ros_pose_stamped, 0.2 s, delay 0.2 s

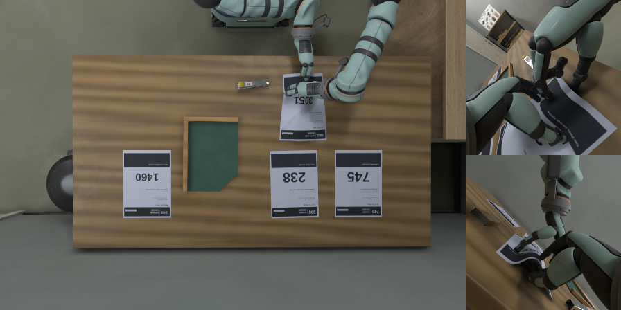R 611 112 27, 62 0 -79, 79 1 62, 17, tips 13 18 104, 12 60 105, 6 37 62. L 656 109 11, 0 -1 -100, -1 100 -1, 69, tips 14 3 104, 18 -80 105, 3 -76 104. Base. Camera 842 -131 1313, 1 2 -100, 1 100 2
right_pose: {position: {x: 0.6110, y: 0.1119, z: 0.0268}, orientation: {x: 0.665, y: 0.671, z: 0.232, w: 0.231}}
right_gripper: {position: 0.0175}
right_thumb: {thumb_x: 0.0126, thumb_y: 0.0184, thumb_z: 0.1041}
right_index: {index_x: 0.0124, index_y: 0.0601, index_z: 0.1052}
right_middle: {middle_x: 0.0056, middle_y: 0.0368, middle_z: 0.0619}
left_pose: {position: {x: 0.6559, y: 0.1085, z: 0.0110}, orientation: {x: 0.007, y: -1.000, z: 0.004, w: 0.000}}
left_gripper: {position: 0.0687}
left_thumb: {thumb_x: 0.0140, thumb_y: 0.0032, thumb_z: 0.1039}
left_index: {index_x: 0.0176, index_y: -0.0805, index_z: 0.1050}
left_middle: {middle_x: 0.0031, middle_y: -0.0757, middle_z: 0.1042}
base: {forward: 0.0000, left: 0.0000, turn_left: 0.000}

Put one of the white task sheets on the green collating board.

right_pose: {position: {x: 0.6312, y: 0.1121, z: 0.0248}, orientation: {x: 0.665, y: 0.672, z: 0.233, w: 0.230}}
right_gripper: {position: 0.0176}
right_thumb: {thumb_x: 0.0127, thumb_y: 0.0191, thumb_z: 0.1041}
right_index: {index_x: 0.0123, index_y: 0.0601, index_z: 0.1052}
right_middle: {middle_x: 0.0056, middle_y: 0.0372, middle_z: 0.0616}
left_pose: {position: {x: 0.6559, y: 0.1086, z: 0.0090}, orientation: {x: 0.007, y: -1.000, z: 0.004, w: 0.001}}
left_gripper: {position: 0.0673}
left_thumb: {thumb_x: 0.0140, thumb_y: 0.0022, thumb_z: 0.1040}
left_index: {index_x: 0.0176, index_y: -0.0804, index_z: 0.1050}
left_middle: {middle_x: 0.0031, middle_y: -0.0747, middle_z: 0.1045}
base: {forward: 0.0001, left: 0.0000, turn_left: 0.000}
